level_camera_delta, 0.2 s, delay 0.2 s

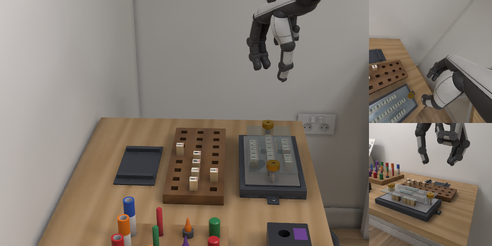R 191 442 1177, 1 100 2, -43 -1 90, 60, tips 21 26 176, 33 107 178, 9 107 178, -14 57 94, -31 55 84. Base. Camera 642, -1 44 90, 100 2 0

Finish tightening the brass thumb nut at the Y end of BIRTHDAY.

done
